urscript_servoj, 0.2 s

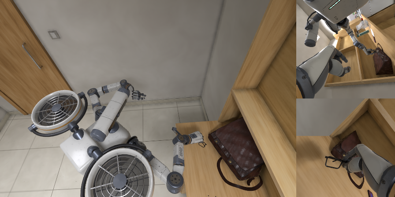R joints 37 97 -48 131 -153 62 -104, 430 -389 122, 28 -27 -92, 89 -30 35, 0, tips 16 41 123, 23 50 125, 7 49 125, -10 43 56, -22 41 52. L joints 65 73 -65 108 -3 62 17, 387 90 279, 50 -86 -8, 83 50 -25, 7, tips 15 -31 124, 15 -61 125, 6 -44 74, -10 -40 66, -22 -39 60. Torso joints 480. Camera -115 -557 1226, 41 49 -77, 69 -72 -9
servoj([0.6389, 1.6854, -0.8344, 2.2805, -2.6785, 1.0796, -1.8111]) # right
rq_move(255) # right
set_thumb([0.016, 0.041, 0.123]) # right
set_index([0.023, 0.050, 0.125]) # right
set_middle([0.007, 0.049, 0.125]) # right
set_ring([-0.010, 0.043, 0.056]) # right
set_little([-0.022, 0.041, 0.052]) # right
servoj([1.1426, 1.2682, -1.1259, 1.8825, -0.0473, 1.0857, 0.2898]) # left
rq_move(237) # left
set_thumb([0.015, -0.031, 0.124]) # left
set_index([0.015, -0.061, 0.125]) # left
set_middle([0.006, -0.044, 0.074]) # left
set_ring([-0.010, -0.040, 0.066]) # left
set_little([-0.022, -0.039, 0.060]) # left
set_torso([0.480])

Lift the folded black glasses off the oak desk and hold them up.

servoj([0.6375, 1.7957, -0.8595, 2.3425, -2.6786, 0.8515, -1.8400]) # right
set_thumb([0.016, 0.049, 0.120]) # right
set_index([0.022, 0.046, 0.124]) # right
set_middle([0.006, 0.046, 0.123]) # right
set_little([-0.021, 0.041, 0.052]) # right
servoj([1.1070, 1.2383, -1.1497, 1.8705, 0.0085, 1.0744, 0.3569]) # left
set_index([0.015, -0.062, 0.125]) # left
set_middle([0.006, -0.044, 0.073]) # left
set_ring([-0.010, -0.040, 0.065]) # left
set_little([-0.021, -0.039, 0.059]) # left
